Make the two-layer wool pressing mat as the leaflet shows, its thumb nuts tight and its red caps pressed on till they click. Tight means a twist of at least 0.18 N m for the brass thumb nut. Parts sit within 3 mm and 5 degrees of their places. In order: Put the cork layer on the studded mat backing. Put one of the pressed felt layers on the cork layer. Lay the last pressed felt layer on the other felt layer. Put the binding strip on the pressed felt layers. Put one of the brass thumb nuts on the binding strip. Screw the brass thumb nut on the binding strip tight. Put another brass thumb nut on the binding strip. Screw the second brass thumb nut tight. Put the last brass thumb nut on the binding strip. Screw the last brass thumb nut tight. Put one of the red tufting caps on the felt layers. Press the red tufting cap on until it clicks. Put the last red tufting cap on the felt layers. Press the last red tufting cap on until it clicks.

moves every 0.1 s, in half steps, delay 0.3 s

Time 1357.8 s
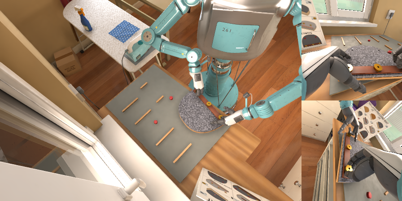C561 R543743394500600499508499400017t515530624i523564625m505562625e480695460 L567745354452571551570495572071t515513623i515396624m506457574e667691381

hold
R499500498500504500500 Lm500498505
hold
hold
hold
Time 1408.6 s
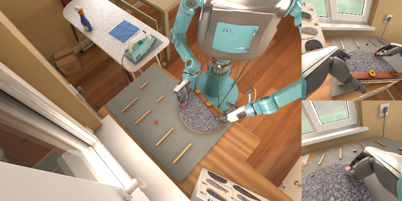C561 R520743375519562424403500477005t515533624i515562625m507545563e520722488 L567734355453570553570493571071t515513623i515396624m506457574e671686378

R499504503
R498506501
R499506498
R501506497
R500506500
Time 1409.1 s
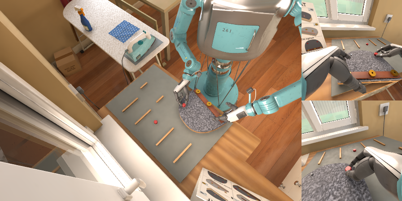C561 R521744375519562424403500477005t514533624i515562625m507545563e520722488 L567734355453570553570493571071t515513623i515396624m506457574e671686378

hold
hold
hold
hold
hold
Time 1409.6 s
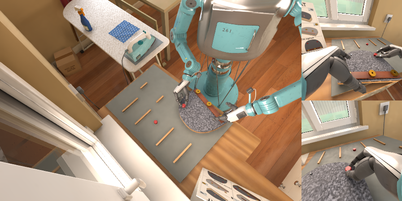C561 R520745375519562424403500477005t514533624i515562625m507545563e520722489 L567734355453570553570493571071t515513623i515396624m506457574e671686378

R500502500
hold
Rt505529487
hold
hold
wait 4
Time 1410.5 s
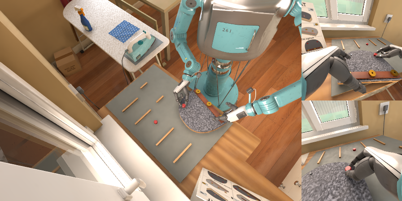C561 R520745375519562424403500477005t515533624i515562625m507545563e520722489 L567734355453570553570493571071t515513623i515396624m506457574e671686378

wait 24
Rt503524491i504476490
Rt501509497i501490497
Rt500499500i500501500
Rt500499500i500501500
Rt500499500i500501500
Rt500499500i500502500
Rt500495500i500505500m500500501
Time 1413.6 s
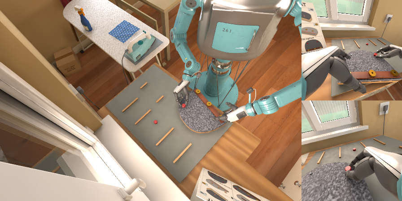C561 R520745375519562424403500477008t515531624i515564625m507545563e520722489 L567734355453570553570493571071t515513623i515396624m506457574e671686378

Rt500492500i500506500m500500502
Rt500494500i500504500m500498507
Ri500501500m500498508
Rm500500507
R500496500m500500502
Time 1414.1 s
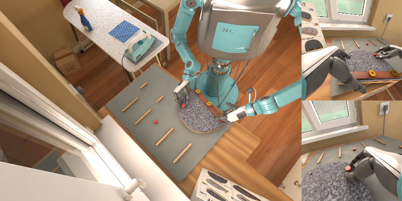C561 R520746375519562424403500477017t515525624i515570625m507544565e521722489 L567734355453570553570493571071t515513623i515396624m506457574e671686378

R500492500m499500502e490498498
R500486500m499500502
R500480500t500501500i500498500
R499480498t500504500i500495500m500501501
R497484497i500495500
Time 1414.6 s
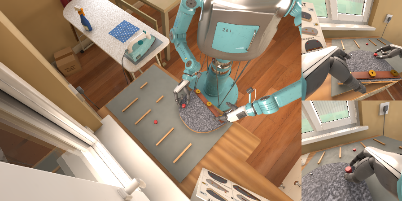C561 R520744375519562424403500477018t515523624i515570625m506543573e520722488 L567734355453570553570493571071t515513623i515396624m506457574e671686378

R497490497t500504500i500495500
R499498498t500503500i500495500
R500506500t500503500i500495500
R500510500t500503500i500494500
R500512500t500503500i501494500
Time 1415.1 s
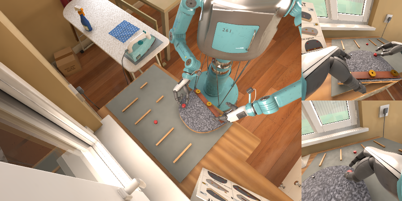C561 R520740375519562424403500477011t515528624i515565626m506544574e519722487 L567734355453570553570493571071t515513623i515396624m506457574e671686378

R500512500t500504500i501494500
R500514500t500504500i501494500
R500512500t500504500i501494499
R502512499t500501500i500497499
R502516499t500505498i501493497m500500499
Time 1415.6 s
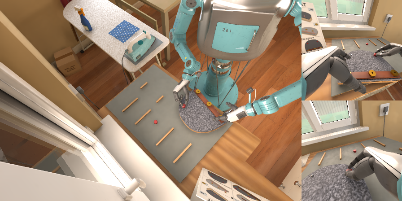C561 R520743374519562424403500477002t515533624i516556626m506544574e519722488 L567734355453570553570493571071t515513623i515396624m506457574e671686378

Rm500500497
Rt499506498
R503506501t500507498i501492497m500500497
R503500501t500508498i501491497m500500497
R503488501
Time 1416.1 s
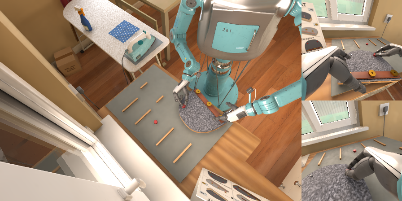C561 R520744374518561423403500477000t516533624i517554625m506544572e520722488 L567734355453570553570493571071t515513623i515396624m506457574e670686378

R503474501t499509498i501489496m500500497e491498495
R503456501t500509497i502489495m500500497e488498492
R500450500t500508497i501491496m500500497e491498489
R499452498t499498502i499504502m500500506e492500488
R499458498t499500502i499502502m500500508
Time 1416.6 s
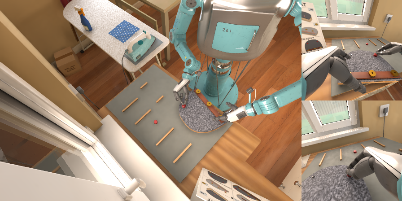C561 R520740375518562424403500477000t516538623i517549624m506544568e519722487 L567734355453570553570493571071t515513623i515396624m506457574e671686378

R500476500t500502501i500501501
R500490500t500506500
Rt500504499i500496499
Rt500507497i501493497m500500498
Rt500505498i501495498m500500497
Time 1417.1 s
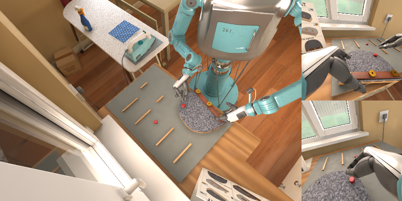C561 R520730374519562424403500477000t515538625i517551626m506544574e518722485 L567734355453570553570493571071t515513623i515396624m506457574e671686378

R500500500m500500497
Rm500500497
Rm500500497
Rt501504499i501496499
hold
R500502500
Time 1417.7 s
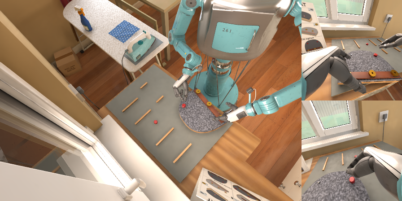C561 R520730374519562424403500477000t515540624i517551625m506544571e517722485 L567734355453570553570493571071t515513623i515396624m506457574e671686378

R500502500498500501500t500503499
Ri500496499
hold
hold
Ri501497499
hold
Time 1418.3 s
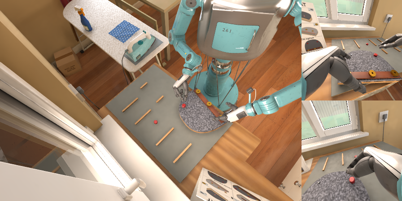C561 R520730374518561423403500477000t515540624i517551626m506544569e518722485 L567734355453570553570493571071t515513623i515396624m506457574e671686378

Ri500498499
Rt500503499i500500499m500500501
R502498499t500503499i500501500m500500502
hold
Rm500500502
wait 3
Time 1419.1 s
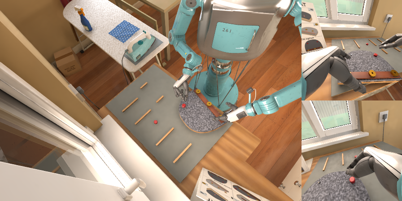C561 R520730374518561423403500477000t515538625i517549625m506544571e518722485 L567734355453570553570493571071t515513623i515396624m506457574e671686378

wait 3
Rt500503498
Ri500502500
Ri500501500
Rt500505499m500500499
Rm500500498
Ri500501500m500500498
Rm500500498
Rt500504499
hold
hold
Rt500503498i500502500
hold
Ri500501500
Rt500504499
hold
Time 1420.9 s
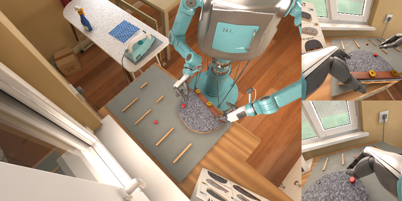C561 R520730374518561423403500477000t515537624i518549625m506544569e518722485 L567734355453570553570493571071t515513623i515396624m506457574e671686378

Ri500502500
Ri500502500
Ri500502500
Ri500502500
Ri500502500
Ri500502500
Ri500502500
Rt500503499i500502500
Ri500502500
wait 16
Ri500503500
Ri500503500
hold
Ri500502500
Ri500502500
Ri500502500
hold
hold
R500506500t500498499i500507501m500500501
R500510500t500489500i499518502m500500503
R500516500t500482500i498524502m500500505
R501520502i497522500
R503522501i498511499m500500503
R503522501
R502520499t501500500i500500499
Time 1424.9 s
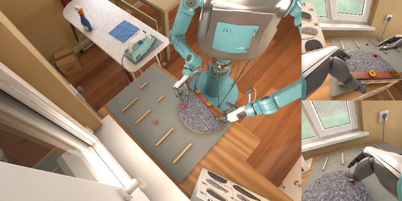C561 R520732374518561423403500477011t514527624i517563627m506544572e518722485 L567734355453570553570493571071t515513623i515396624m506457574e671686378

R500516500i500499500
R501514502t500501501
R501514502t500501501i500499500
R500520500
R500524500t500501500e496498502
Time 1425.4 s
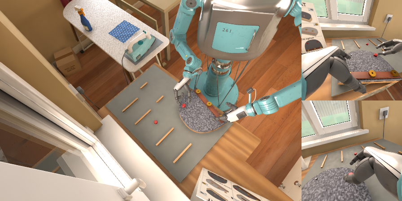C561 R521737374518561423403500477024t515519624i516574626m506544574e520722487 L567734355453570553570493571071t515513623i515396624m506457574e671686378

R500526500t500501500i499499499
R500522500t500501500
R500518500
R500514500
hold
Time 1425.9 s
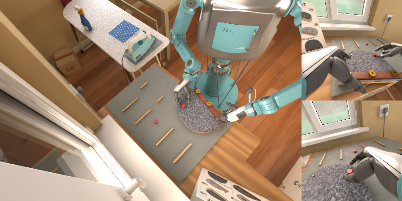C561 R521743374518561423403500477023t515521624i516573626m506544574e520722488 L567734355453570553570493571071t515513623i515396624m506457574e671686378

hold
hold
Rt500505500i500496500
Rt500510500i500491500
Rt500512500i501489500
Rt500511500i501489500
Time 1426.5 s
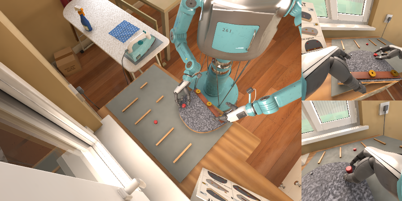C561 R521746374518561423403500477022t515521624i515572625m506544574e520722488 L567734355453570553570493571071t515513623i515396624m506457574e670686378

Rt500501499i500498499m500500499
Rt501504498i501495498m500500497
Rt501508497i501492497
Rm500500497
Rt501509497i501490497m500500497
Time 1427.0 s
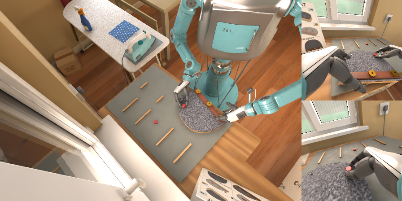C561 R521746375518561423403500477008t515531625i515564626m506544574e520722488 L567734355453570553570493571071t515513623i515396624m506457574e670686378

Rm500500497
Rm500500497
Rm500500497
hold
R500496500m500500497
R500494500
R500492500t501508498m500500497
R500492500
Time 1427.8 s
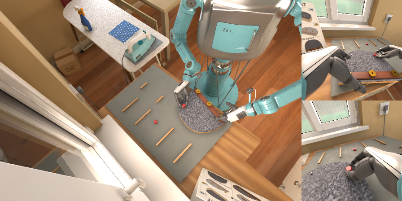C561 R521746374518561423403500477007t515532624i515564625m506544567e520722488 L567734355453570553570493571071t515513623i515396624m506457574e670686378

hold
hold
hold
hold
hold
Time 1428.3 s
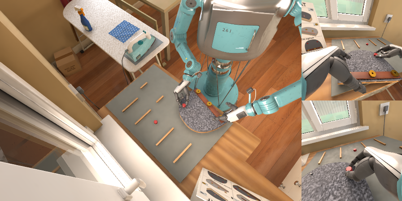C561 R521745374518561423403500477007t514531624i515563625m507544563e520722488 L567734355453570553570493571071t515513623i515396624m506457574e670686378

hold
hold
hold
hold
hold
hold
hold
Rt503509498m500501499
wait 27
R501500502
R501504502
R500504500
R500502500t502507498i501493498
Rt500502500i500498500
Rt500499500i500501500
Rt500499500i500501500
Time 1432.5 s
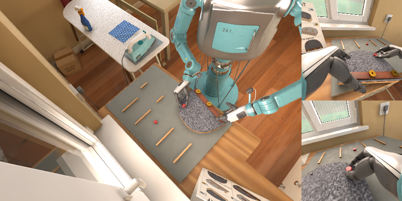C561 R521746374518561423403500477008t515531624i515563625m507545562e520722488 L567734355453570553570493571071t515513623i515396624m506457574e670686378

R500502500t500498500i500502500
Rt500498500i500502500
Rt500494500i500505500m500499502
Rt500493500i500505500m500499506
Ri500504500m500500507
Rm500500506
Rt501499500m500500506
R500496500m500499504
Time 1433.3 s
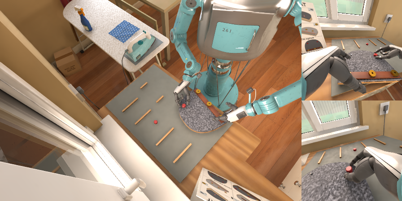C561 R521746374518561423403500477019t514523624i515570625m507544566e521722488 L567734355453570553570493571071t515513623i515396624m506457574e670686378

R500492500m500500502
R500484500m500500501
R500474500
R500462500
R500452500e487498491
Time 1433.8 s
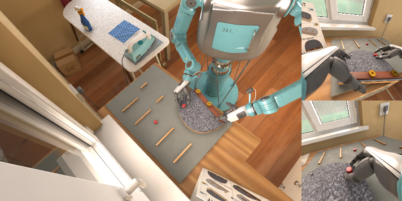C561 R521745374518561423403500477021t515522624i515572625m507543573e520722488 L567734355453570553570493571071t515513623i515396624m506457574e670686378

R500452500
R500460500
R500476500
hold
hold
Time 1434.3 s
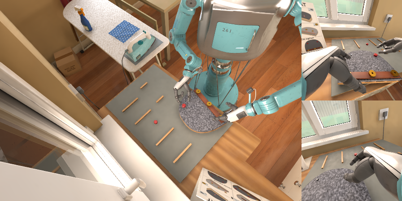C561 R521734375518561423403500477021t515522624i515572625m507543574e519722486 L567734355453570553570493571071t515513623i515396624m506457574e670686378

hold
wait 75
R484500494503498501500 L509494496501500502500
R467500486 L521486488502498505500
R444498477503496503500 L537474481501492508500
R428496471504496505500e442482478 L547466477500486511500
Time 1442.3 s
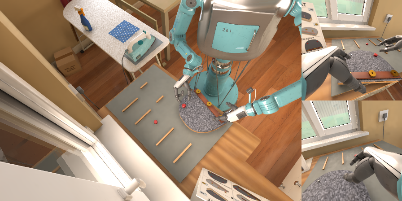C561 R521732375518561423403500477021t515522624i515572625m507543574e519722486 L567734355453570553570493571071t515513623i515396624m506457574e670686378

R421496472 L550464475499478513500
R427498474503498501500 L547468477499470512500
R437498478 L542474481500466509500
R447498480 L535476486501466508500
R455500483 L529480491501466506500
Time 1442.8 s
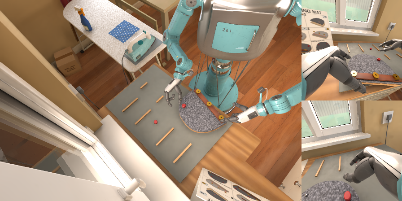C561 R506732369519564426403498474021t515522624i515572625m507543574e507719481 L576727350442566548563498578071t515513623i515396624m506457574e681684381

R458502484 L525482493501464506500
R463504486499502498500e480490489 L523482492501464506500
R466506487497502499500 L523484492500462504500
R468510488497502499500 L522484490502462504500
R466514489 L520486491502462504500
